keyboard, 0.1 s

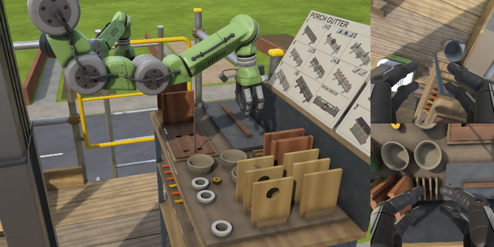R 197 473 1102, 12 99 4, -23 -1 97, 25, tips 18 -20 147, 18 21 146, -18 20 146, -18 -20 146. L -290 552 1700, 0 100 0, 85 0 53, 46, tips 18 31 146, 18 -31 147, -18 -31 147, -18 31 147. Base. Camera 685, -1 43 90, 100 2 0

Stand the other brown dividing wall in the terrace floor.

R> d16 r1 s22
